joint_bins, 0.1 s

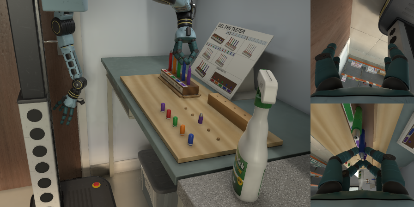R joints 78 27 -96 84 70 -100 66, 489 -193 1058, -7 -42 -91, 99 -15 0, 9, tips 18 -13 130, 19 12 131, -19 8 131, -19 -4 131. L joints -12 21 -51 44 -147 48 -46, -20 284 642, -51 8 -86, 27 -93 -25, 112, tips 19 66 131, 19 -66 131, -19 -66 131, -19 66 131. Torso joints 899. Base. Camera 15 -1149 1323, 32 86 -40, 94 -32 5

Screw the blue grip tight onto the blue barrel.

128 128 128 128 128 128 128 0 128 125 129 128 133 130 128 133 130 128 123 131 128 128 128 128 128 128 128 255 128 128 128 128 128 128 128 128 128 128 128 128 128 128 128 128
